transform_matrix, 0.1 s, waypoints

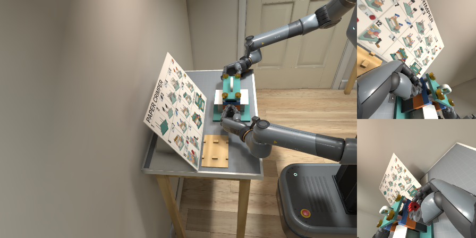R 514 -225 886, 8 100 -1, 98 -8 -17, 22, tips 16 26 124, 25 64 125, 6 64 124, -14 42 56. L 526 -17 886, -6 -100 0, -98 6 17, 0, tips 17 -40 123, 24 -52 125, 6 -50 124, -13 -41 61. Base. Camera 565 773 1609, 17 -70 -69, -99 -10 -14
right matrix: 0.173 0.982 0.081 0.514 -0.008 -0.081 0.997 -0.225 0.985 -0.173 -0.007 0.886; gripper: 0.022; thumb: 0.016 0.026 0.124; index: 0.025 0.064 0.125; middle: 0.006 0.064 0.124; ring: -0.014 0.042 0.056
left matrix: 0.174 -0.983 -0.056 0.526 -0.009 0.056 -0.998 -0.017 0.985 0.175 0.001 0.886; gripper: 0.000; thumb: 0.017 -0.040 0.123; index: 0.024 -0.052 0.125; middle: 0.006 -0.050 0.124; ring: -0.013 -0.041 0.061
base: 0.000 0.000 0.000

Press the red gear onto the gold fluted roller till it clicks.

right matrix: 0.172 0.982 0.081 0.515 -0.007 -0.081 0.997 -0.223 0.985 -0.172 -0.007 0.886; gripper: 0.008; thumb: 0.018 0.042 0.119; index: 0.024 0.055 0.123; middle: 0.006 0.059 0.122; ring: -0.013 0.042 0.056
left matrix: 0.175 -0.983 -0.056 0.526 -0.009 0.056 -0.998 -0.017 0.985 0.175 0.001 0.886; thumb: 0.016 -0.042 0.122; index: 0.024 -0.049 0.124; middle: 0.006 -0.049 0.123
